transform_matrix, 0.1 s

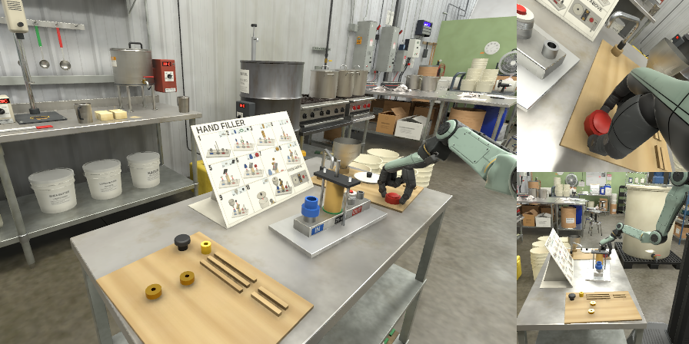R 506 -301 28, 0 0 -100, 100 0 0, 25, tips 20 24 148, 20 84 150, 8 52 85, -13 48 76. Base. Camera 121 613 437, 71 -60 -36, -64 -77 3
matrix: -0.004 1.000 -0.001 0.506 1.000 0.004 -0.002 -0.301 -0.002 -0.001 -1.000 0.028; gripper: 0.025; thumb: 0.020 0.024 0.148; index: 0.020 0.084 0.150; middle: 0.008 0.052 0.085; ring: -0.013 0.048 0.076
base: 0.000 0.000 0.000

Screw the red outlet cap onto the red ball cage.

gripper: 0.011; thumb: 0.020 0.037 0.146; index: 0.021 0.072 0.148; middle: 0.008 0.052 0.081; ring: -0.013 0.048 0.073
